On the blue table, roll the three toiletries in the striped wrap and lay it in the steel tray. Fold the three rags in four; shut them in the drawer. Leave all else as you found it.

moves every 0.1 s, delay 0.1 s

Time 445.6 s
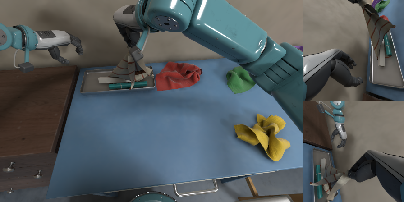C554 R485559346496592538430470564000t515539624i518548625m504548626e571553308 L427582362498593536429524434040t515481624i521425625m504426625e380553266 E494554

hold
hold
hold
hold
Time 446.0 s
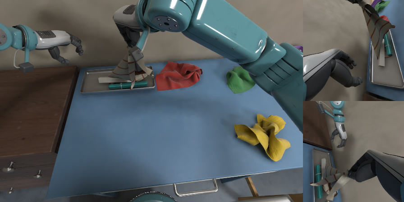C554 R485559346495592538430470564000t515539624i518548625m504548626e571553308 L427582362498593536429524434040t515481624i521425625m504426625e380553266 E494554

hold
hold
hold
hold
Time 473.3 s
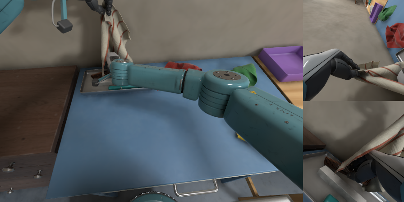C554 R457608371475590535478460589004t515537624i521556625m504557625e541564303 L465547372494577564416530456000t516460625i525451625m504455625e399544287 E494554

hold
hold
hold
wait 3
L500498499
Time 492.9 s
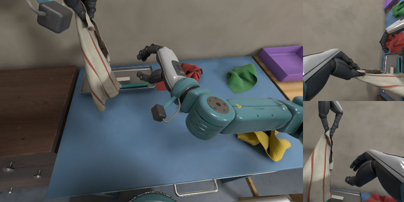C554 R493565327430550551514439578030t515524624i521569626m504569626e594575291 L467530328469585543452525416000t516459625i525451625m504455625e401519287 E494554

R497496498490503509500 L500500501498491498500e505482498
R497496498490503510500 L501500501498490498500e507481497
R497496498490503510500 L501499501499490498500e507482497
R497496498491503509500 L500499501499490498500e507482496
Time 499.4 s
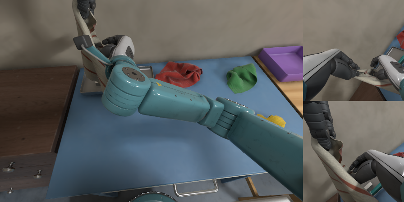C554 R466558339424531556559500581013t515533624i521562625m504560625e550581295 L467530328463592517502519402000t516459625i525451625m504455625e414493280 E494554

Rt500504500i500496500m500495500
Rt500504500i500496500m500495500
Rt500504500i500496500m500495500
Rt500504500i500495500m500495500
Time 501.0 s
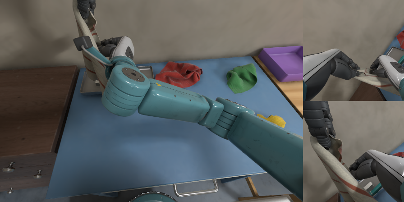C554 R466558340424531556559500581000t515540625i523551626m504547625e550581295 L467530328463592517502519402000t516459625i525451625m504455625e414493280 E494554

hold
hold
hold
hold
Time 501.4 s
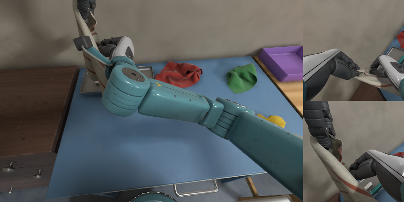C554 R466558340423531556559500581000t515540625i523551626m504547625e550581295 L467530328463592517502519402000t516459625i525451625m504455625e414493280 E494554

hold
hold
hold
hold
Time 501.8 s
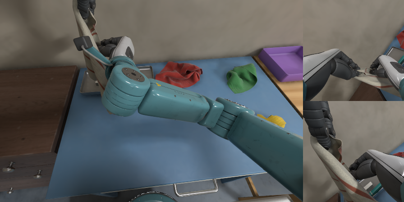C554 R466558340423531556559500581000t515540625i523551626m504547625e550581295 L467530328463592517502519402000t516459625i525451625m504455625e414493280 E494554

hold
hold
hold
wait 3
R504500500501498498500 L499501501500500498500
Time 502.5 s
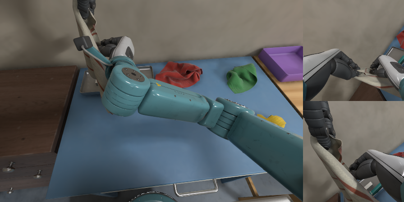C554 R466558340423531556559500581000t515540625i523551626m504547625e550581295 L467530328463592517502519402000t516459625i525451625m504455625e414493280 E494554

R509499500502495496500 L499501501500499496500
R515498500502493494500 L498502502500499493500e493501497
R520497500503491493500 L498503502501499491500
R521496500503489492500e537491506 L497503502501499490500
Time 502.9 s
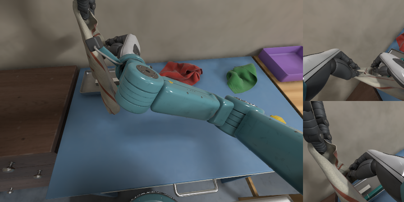C554 R471558339422535551553494585000t515540625i523551626m504547625e555581296 L467530329470594517505519402000t516459625i525451625m504455625e412494280 E494554

R521496501503489491500e537489506 L497504502500499490500
R520495500502490491500e534487505 L497504502500499490500
R517495499501490491500 L497503501501500490500
R514492499500490490500 L498502501501501491500
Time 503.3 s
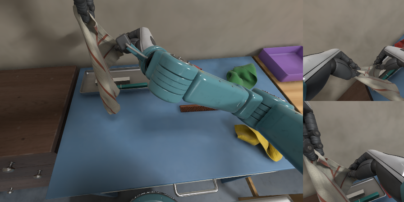C554 R479557339419543540538485591000t515541625i523551626m504547625e570577298 L466532330484597517509519402000t516459625i525451625m504455625e406497279 E494554

R512491499499491490500 L498503501500501491500
R511490500498491490500 L498504502500501491500
R511491499498491489500 L498504501500502491500
R511490499498491489500 L498503501501502491500
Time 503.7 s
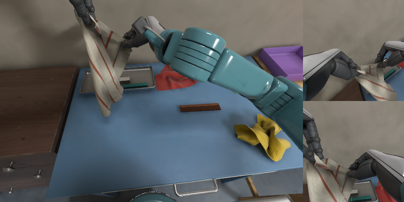C554 R484553338422556529522482596000t515541625i523551626m504547625e579569301 L466534330498598518510518402000t516459625i525451625m504455625e400501278 E494554

R511490499498491490500 L498503501501501491500
R511490500498491490500 L498503501500501491500
R510490499498491489500 L498503501500502491500
R509488498499493488500e507474506 L498504501500502491500
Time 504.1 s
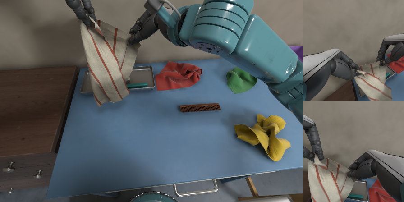C554 R489550337429568517507482598000t515541625i523551626m504547625e585560303 L466535331511598518510517402000t516459625i525451625m504455625e394506276 E494554

R508486498500495488500 L498503501501502492500
R508484497500497487500 L499503502501502492500
R507483497500498486500 L499503502501501491500
R506483497501498486500 L498503502501501491500
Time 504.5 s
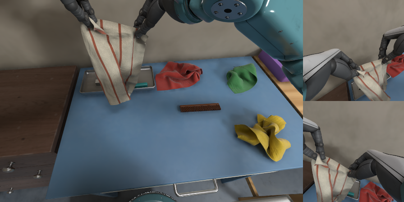C554 R493544336441580512497483598000t515541625i523551626m504547625e586549305 L466536331524595519509517402000t516459625i525451625m504455625e389510274 E494554

R506484498501498486500 L498502502501501492500
R505487498501498489500 L499502501500501493500
R504490499501499492500 L499502501500501495500
L499502501
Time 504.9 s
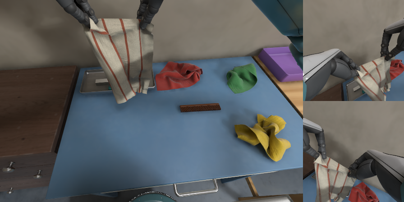C554 R496538335456589512491483598000t515541625i523551626m504547625e583539308 L466537332535592519509517402000t516459625i525451625m504455625e385515272 E494554

R501498500
L499500500500500500500
R501499500500500500500
hold
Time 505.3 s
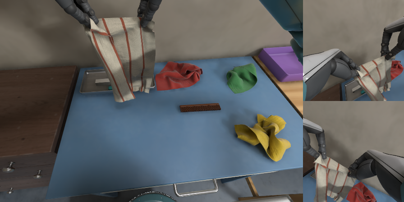C554 R496537335458590512490483598000t515541625i523551626m504547625e582537308 L466537332536591519509517402000t516459625i525451625m504455625e385516271 E494554

hold
hold
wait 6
B499501500
B491506500
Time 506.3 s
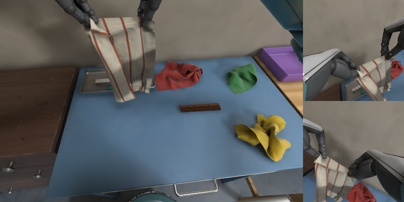C554 R496537335459590512490483598000t515541625i523551626m504547625e582537308 L466537332536591519509517402000t516459625i525451625m504455625e385516271 E494554

B479514500
B466522500
L497499497 B458527500
B456528500
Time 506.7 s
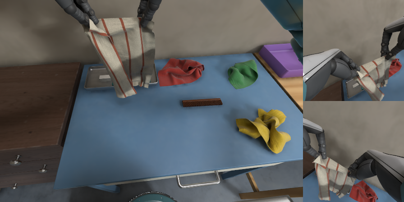C554 R496537334458590511490483598000t515541625i523551626m504547625e581537308 L466537332536591519509517402000t516459625i525451625m504455625e384516271 E494554

B460526500
B469521500
B481513500
hold
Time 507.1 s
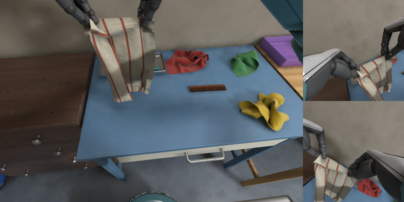C554 R496537335459590512490482598000t515541625i523551626m504547625e582537309 L466537332536591519509517402000t516459625i525451625m504455625e385516272 E494554

hold
hold
hold
hold
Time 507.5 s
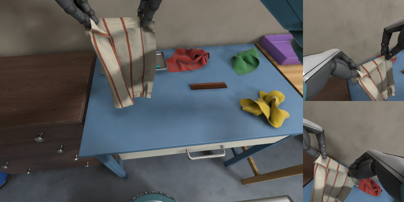C554 R496537334459590512490483598000t515541625i523551626m504547625e581537308 L466537332536591519509517402000t516459625i525451625m504455625e384516271 E494554

hold
hold
R500500500500500500500 L500500500500500500500
hold
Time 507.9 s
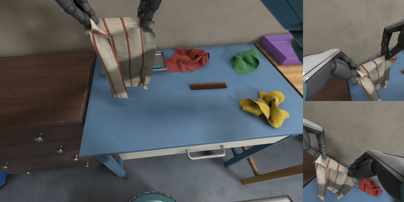C554 R496537335459590512490483598000t515541625i523551626m504547625e582537308 L466537332536591519509517402000t516459625i525451625m504455625e385516271 E494554

hold
hold
hold
hold
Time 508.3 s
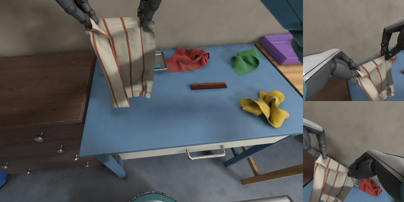C554 R496537335459590512490483598000t515541625i523551626m504547625e581537308 L466537332537591519509517402000t516459625i525451625m504455625e385516271 E494554

hold
hold
hold
hold
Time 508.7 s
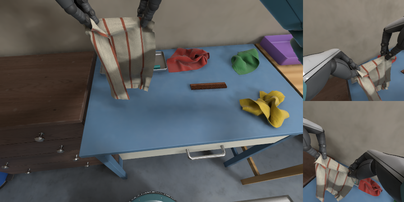C554 R496537335459590512490483598000t515541625i523551626m504547625e582537308 L466537332536591519509517402000t516459625i525451625m504455625e385516272 E494554

hold
hold
hold
hold
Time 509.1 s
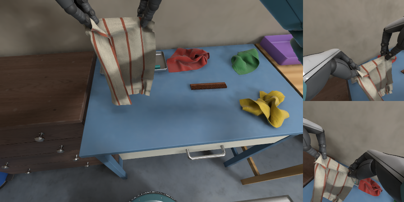C554 R496537335459590512490483598000t515541625i523551626m504547625e582537308 L466537332536591519509517402000t516459625i525451625m504455625e385516272 E494554

hold
hold
hold
hold
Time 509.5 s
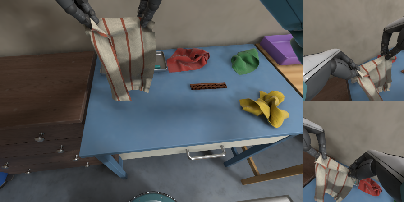C554 R496537335459590512490483598000t515541625i523551626m504547625e582537308 L466537332536591519509517402000t516459625i525451625m504455625e385516272 E494554

hold
hold
hold
hold
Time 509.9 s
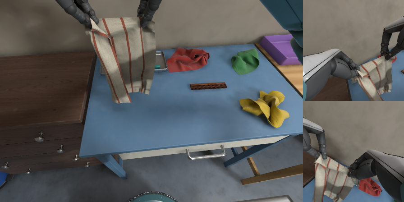C554 R496537335459590512490483598000t515541625i523551626m504547625e582537308 L466537332536591519509517402000t516459625i525451625m504455625e385516272 E494554

hold
hold
hold
hold
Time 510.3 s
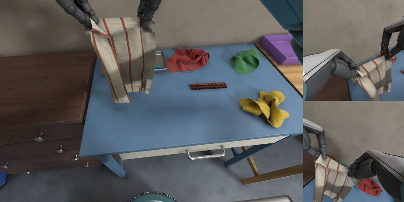C554 R496537335459590512490483598000t515541625i523551626m504547625e582537308 L466537332536591519509517402000t516459625i525451625m504455625e385516272 E494554

hold
hold
hold
hold
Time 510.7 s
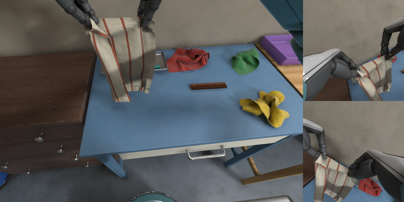C554 R496537335459590512490483598000t515541625i523551626m504547625e582537308 L466537332536591519509517402000t516459625i525451625m504455625e385516272 E494554

hold
hold
hold
hold
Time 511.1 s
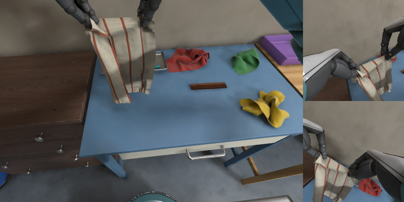C554 R496537335459590512490483598000t515541625i523551626m504547625e582537308 L466537332536591519509517402000t516459625i525451625m504455625e385516272 E494554

hold
R503502494499500500500 L502503494499500500500
R506505488497500499500 L506506488497500500500
R510509481496500499500 L509509481496500500500
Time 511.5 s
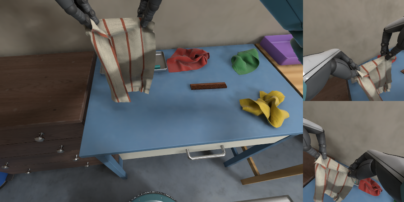C554 R497538334459590511490483598000t515541625i523551626m504547625e582537308 L467537331537591519509517402000t516459625i525451625m504455625e385516271 E494554

R512512476494500498500 L512511476495500500500
R513513474494501498500e511499496 L513513473494500499500
R513512473494501498500e516492495 L514513473493500499500
R513513473494500498500e517490494 L513513473493500500500
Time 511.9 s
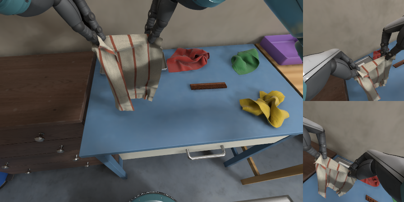C554 R501542324461592505490490599000t515541625i523551626m504547625e585538307 L471542321537592512509510401000t516459625i525451625m504455625e386516273 E494554

R513514476494500498500e517490493 L513514476494500500500
R510516487496500499500e516497493 L511516486
R507519498 L508520498
R505523510501500500500 L504523510501500500500
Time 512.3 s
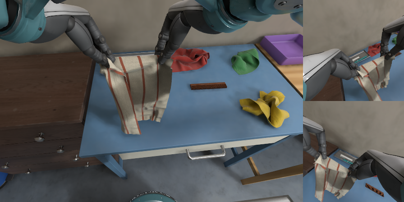C554 R506548315462593499491498600000t515541625i523551626m504547625e592534304 L477548312537593506509502400000t516459625i525451625m504455625e389515275 E494554

R503525518503500500500 L502525518503500500500
R502526521504500500500 L502525521504500501500e503513507
R502525522504500500500 L502526521504500501500
R502525522504500501500e507523493 L502526521504500500500
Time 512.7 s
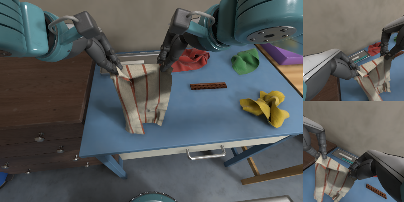C554 R508559321462593502491495599000t515541625i523551626m504547625e597542301 L478558318537593508509505401000t516459625i525451625m504455625e390521279 E494554

R501526522505500501500 L501526521505500500500
R501526522505500500500 L500525522506500500500
R501524522506500500500 L500524522506500501500
R501524522507500501500 L500524522506500501500
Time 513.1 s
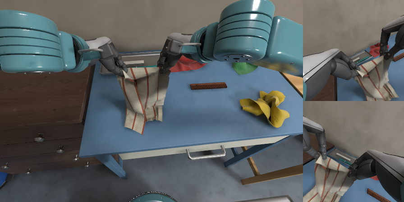C554 R508569330462592507491488599000t515541625i523551626m504547625e599551298 L479569327537592515509512401000t516459625i525451625m504455625e391528281 E494554

R501524522507500501500 L500525522506500501500e506516505
R501525522506500501500 L500525522506500500500e505516504
R500524522506500501500 L500524523507500500500e506518504
R500525523506500501500 L500525523506499500500e506519504
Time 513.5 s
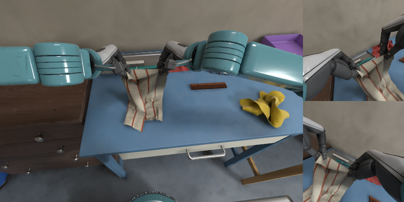C554 R509580340461591516490479597000t515541625i523551626m504547625e601557296 L479580337535591522509521403000t516459625i525451625m504455625e393536283 E494554

R500524523506500501500 L499525523506499500500e505518503
R500524523505500501500 L499524523506500500500
R499524523505500501500 L499524522505500501500
R499525523505501501500 L499524522504500501500
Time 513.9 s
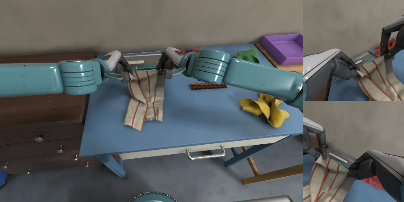C554 R509590350460589523490471595000t515541625i523551626m504547625e600563294 L479590347535589530509529405000t516459625i525451625m504455625e396544285 E494554

R499524522505501501500 L499524523504500500500
R499522522504500500500 L499523522505500500500
R499521521504500500500e492508500 L499521520504500500500e510514503
R499517516e493505501 L499517516e508509503
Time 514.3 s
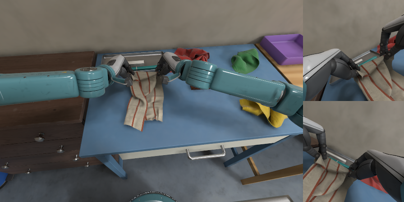C554 R508600360460587529491465593000t515541625i523551626m504547625e597569293 L479601357534587536508535407000t516459625i525451625m504455625e400551286 E494554

R500513511500500501500 L499512511e506506502
R500510508 L499510508e505505502
R499509507499500500500 L499509507499499500500
R499508507 L499509507
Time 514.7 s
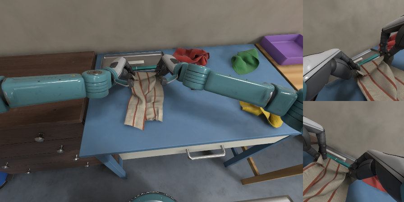C554 R508607366459586530491464593000t515541625i523551626m504547625e594571293 L478606363534586537508536407000t516459625i525451625m504455625e403554287 E494554

R500508507499500500500 L499509507499500500500
R500509507 L499509506
R499508506499500500500 L499509506499500500500
R500507505 L499507506
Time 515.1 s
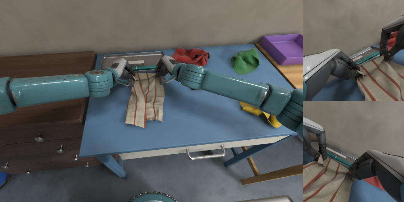C554 R508610368459587529491465593000t515541625i523551626m504547625e592572294 L478610365534587536509535407000t516459625i525451625m504455625e405556288 E494554

R500505504 L499504504
L500502502
R500500501
hold
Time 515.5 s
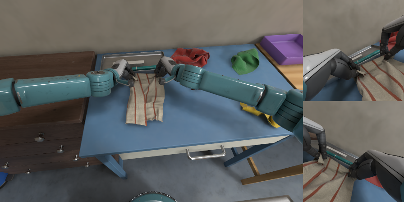C554 R507613370460587528491465593000t515541625i523551626m504547625e591572294 L478613367534587535509534406000t516459625i525451625m504455625e406557288 E494554

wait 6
Lt501485494i495509496m501502498
L499499499t500496497i496500499m500492500
L499498499t500510500i498488501m500482501
L500497499t500515500i499487499m500485500
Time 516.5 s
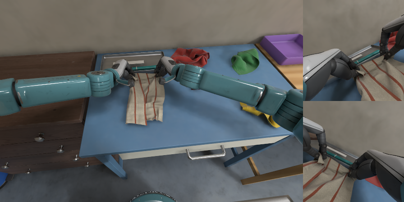C554 R507613370460587528491465593000t515541625i523551626m504547625e591572294 L478613367534587535509534406000t515458624i523449626m504453624e406557288 E494554

L500497498t501516501i499483499m501485500
L499496498499500500500t500508500i499490499m500492500
L498494498498500500500i499496500
L498493497498500500500
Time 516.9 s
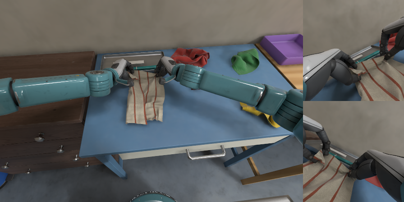C554 R508613370460587528491465593000t515541625i523551626m504547625e591572294 L478611366534587535509534406025t515474624i521433625m504434625e405556288 E494554

L497492496498500500500
L496490496497500500500e495487500
L494486495495500501500t500497500e494480501
R500500500 L493482493494499502500t501493499i500503500m500502500e493476501
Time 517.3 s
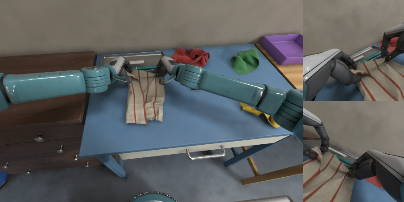C554 R508613370460587528491465593000t515541625i523551626m504547625e591572294 L476608365534588532509531405026t515474624i521433625m504432625e403553288 E494554

L491480492493499503500t501488498i500506499m500503499
L491479491492499503500t500502500i500499500m500500501
L493482492493499502500t499506501
L495488495495500502500m500498501
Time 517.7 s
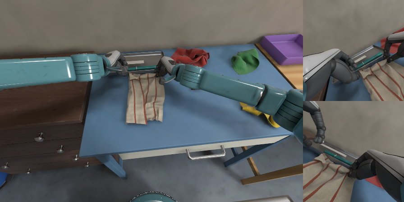C554 R507613370460587528491465593000t515541625i523551626m504547625e591572294 L473600361531592523509522403016t516466623i521436624m504434625e400542288 E494554

L497494498
L499497499499500500500
hold
hold
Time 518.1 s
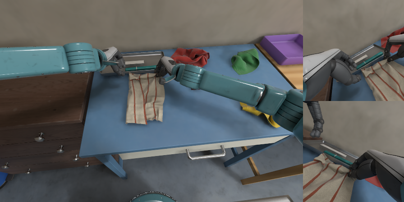C554 R508613370460587528491465593000t515541625i523551626m504547625e591572294 L471596360529594519509517402026t515473624i521433625m504432626e399539287 E494554

hold
hold
R500500500500499500500 L501501497500503502500t500503500i500497500m500497499
R500500500499498500500 L503501492500506503500
R501500501499496499500 L505501487500510505500m500498500
